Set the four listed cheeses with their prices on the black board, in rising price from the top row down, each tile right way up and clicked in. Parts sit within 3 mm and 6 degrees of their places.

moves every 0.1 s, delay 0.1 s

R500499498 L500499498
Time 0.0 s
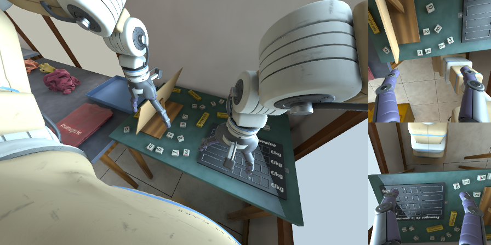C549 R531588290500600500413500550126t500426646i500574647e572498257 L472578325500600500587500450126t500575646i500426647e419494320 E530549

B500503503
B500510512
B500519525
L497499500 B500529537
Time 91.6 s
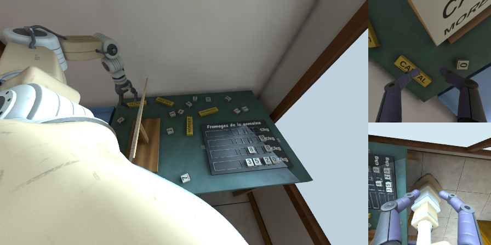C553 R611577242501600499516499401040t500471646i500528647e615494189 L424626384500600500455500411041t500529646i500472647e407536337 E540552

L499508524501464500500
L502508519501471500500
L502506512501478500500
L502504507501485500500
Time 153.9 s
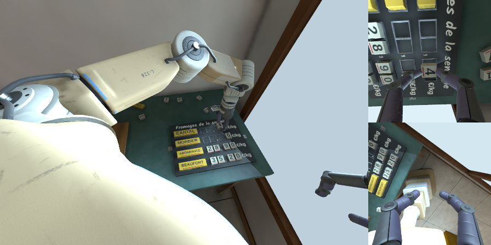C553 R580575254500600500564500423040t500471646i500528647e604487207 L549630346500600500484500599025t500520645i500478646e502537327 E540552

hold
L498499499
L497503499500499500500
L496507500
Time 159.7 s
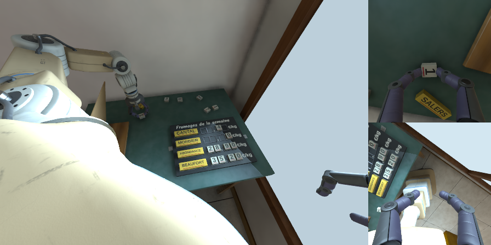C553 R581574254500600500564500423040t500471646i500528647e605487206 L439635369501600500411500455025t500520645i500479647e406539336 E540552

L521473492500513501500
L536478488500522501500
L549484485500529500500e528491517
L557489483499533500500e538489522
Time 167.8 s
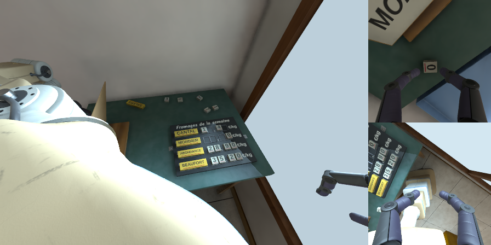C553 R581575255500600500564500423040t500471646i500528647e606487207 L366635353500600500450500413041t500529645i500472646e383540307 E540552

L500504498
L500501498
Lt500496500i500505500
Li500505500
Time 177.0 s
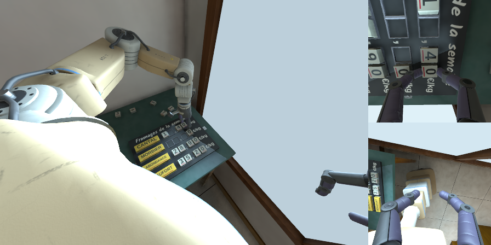C553 R581575255500600500564500423040t500471646i500528647e605487207 L502636351500600499446500584026t500522645i500479646e455540350 E540552

L499496499t500504500i500497500e501498500
L499489498i500497500e499495500
L498482499500501500500t500503500e497490500
L494479503500507500500t500501500i500497500
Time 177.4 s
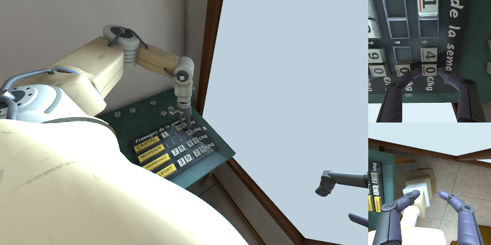C553 R580575254500600500564500423040t500471646i500528647e605487207 L502633351500600500446500584033t500526645i500476646e455539350 E540552

L487480509500514500500t500501500i500497500
L477482518500523500500t500502501
L469488524500530500500
L463493528500535500500
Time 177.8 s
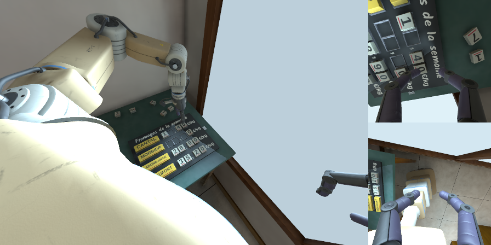C553 R580574254500600500564500423040t500471646i500528647e605487207 L494625357500600499470501595038t500527645i500473646e448533350 E540552

L460498531501537500500i500499500
L462504529501537500500
L466509526501534501500e489499498
L474511520501528501500
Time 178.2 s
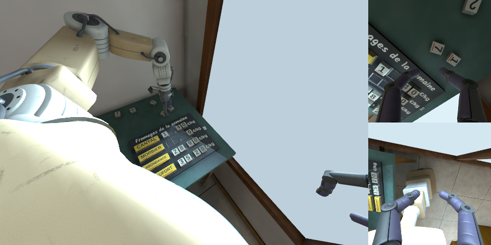C553 R580574254500600500564500423040t500471646i500528647e605487206 L478626370500600499523501597040t500528646i500472646e436532349 E540552

L482511514501522501500
L489509507501514500500e498509500
L494504503501507500500e498510500
L497501500500503500500e500505501
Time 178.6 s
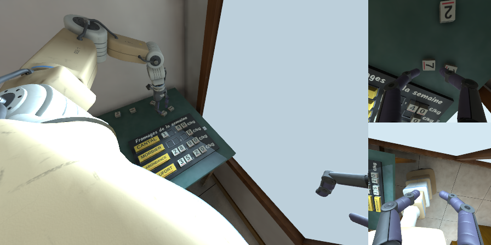C553 R580575254500600500564500423040t500471646i500528647e605487206 L471631376500600499549501587040t500528646i500472646e433533348 E540552

hold
hold
hold
hold
hold
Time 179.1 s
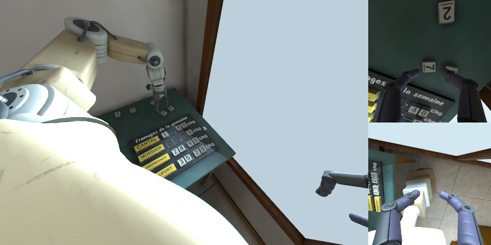C553 R580575254500600500564500423040t500471646i500528647e605487207 L471632376500600499551501586040t500528646i500472646e433534348 E540552

L500507498
L501514497
L501512497
L500509498t500495500i500504500
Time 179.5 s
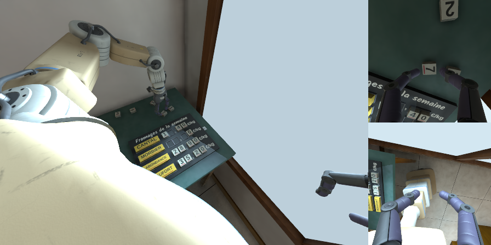C553 R580575254500600500564500423040t500471646i500528647e605487207 L471637376500600499551501586040t500528646i500472646e434537349 E540552

L499505498
L500501498t500495500i500504500
Lt500495500i500504500
Lt500495500i500504500
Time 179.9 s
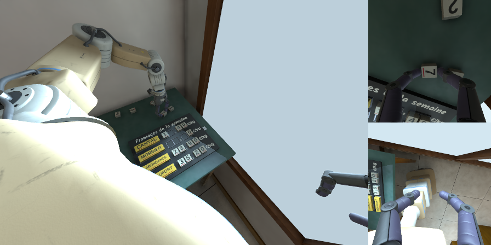C553 R580575254500600500564500423040t500471646i500528647e605487207 L471638376500600499551501586031t500523646i500476646e435538349 E540552

Lt500499500i500500501
Lt500489496i500518494
L500497499t500477489i500536483
L500490499t500468483i500546472
L500480497500499500500
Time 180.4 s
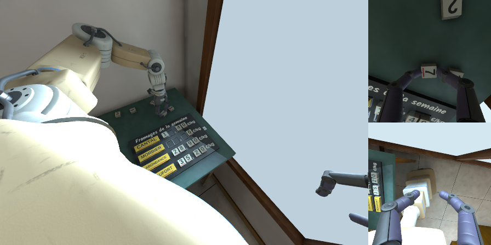C553 R580575254500600500564500423040t500471646i500528647e605487207 L471637376500600499551501586025t500520645i500478646e434537349 E540552

L502473491500493500500t500468483i500545472
L505472484500486500500i500545473
L510477473500478500500
L513486464500471501500
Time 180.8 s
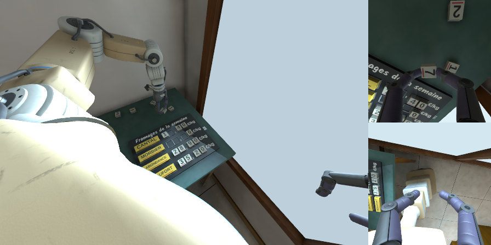C553 R580575254500600500564500423040t500471646i500528647e605487207 L472627371500600500537500593025t500519645i500478646e431534348 E540552

L515493457499465501500
L516498455499464500500e508499502
L516502455499464500500e510501504
L515505459499466500500e515507504
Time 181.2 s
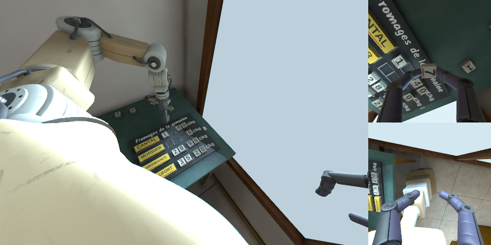C553 R580575254500600500564500423040t500471646i500528647e605487207 L479625353500600500487500599025t500519645i500478646e431533348 E540552

L511509467499472500500e514509504
L508510476499479499500e511506504
L505507486499487499500
L502503492500493500500
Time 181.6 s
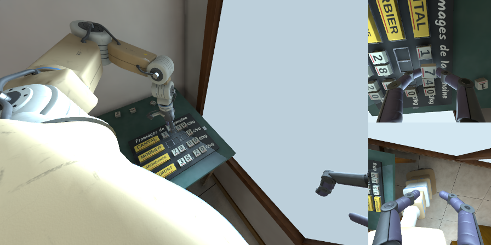C553 R580575255500600500564500423040t500471646i500528647e605487207 L483630341500600499450501587025t500519645i500478646e437536349 E540552

L501501496500497500500
hold
hold
hold
L499503499
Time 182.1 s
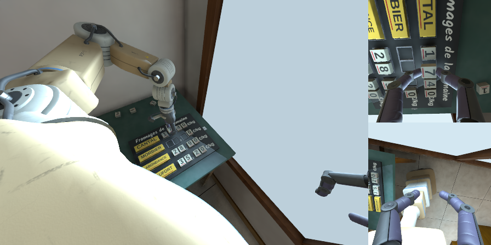C553 R580575254500600500564500423040t500471646i500528647e605487207 L484631340500600499448501585025t500519645i500478646e437537349 E540552

L498507499
L499508499
L500506499
L500505498
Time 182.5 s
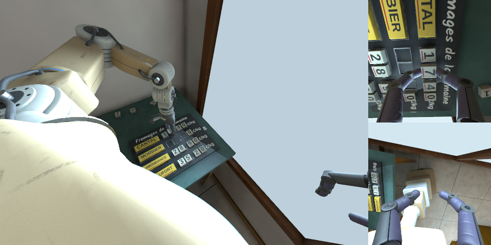C553 R580575255500600500564500423040t500471646i500528647e605487207 L483633340500600499448501585025t500519645i500478646e437538349 E540552

L500505498
L500506499
L500507499
hold
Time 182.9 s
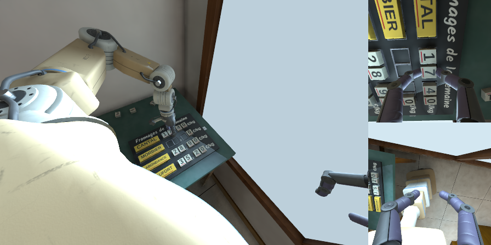C553 R580575255500600500564500423040t500471646i500528647e605487207 L483636340500600499448501585025t500519645i500478645e438540350 E540552

L499506499
hold
hold
L499503499t500476489i500536483
L499500499t500491497i500514496
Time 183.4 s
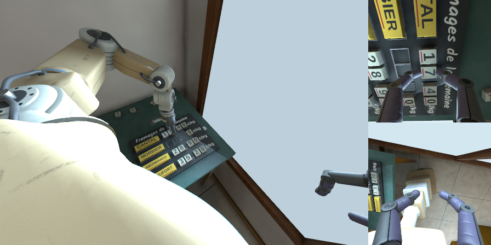C553 R581575255500600500564500423040t500471646i500528647e605487208 L484636341501600499448501585025t500519645i500478645e438540350 E540552

L500498499t500501500i500499500
L500495498t500503500i500498500
L500489498t500504500i500497500
L498482500t500503500
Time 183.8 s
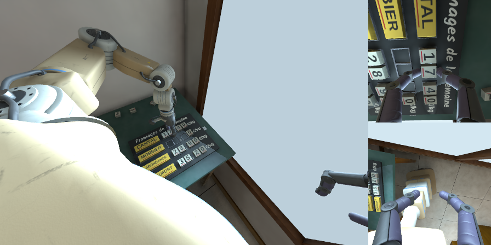C553 R580575255500600500564500423040t500471646i500528647e605487207 L483634340500600499448501585031t500523645i500475646e437539349 E540552

L491479504500494500500t500504500
L483480510500487500500t500504500i500498500
L471483519500479500500t500503501i500498501
L461486526500473501500t500502501
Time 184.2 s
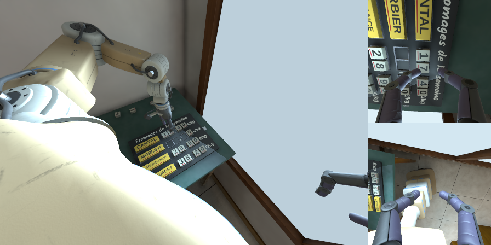C553 R580575254500600500564500423040t500471646i500528647e605487207 L476626345501600499433501574038t500527645i500473646e427536347 E540552

L454490531500468501500
L451493533500466500500t500501500
L450496533501466500500
L450498534501465501500
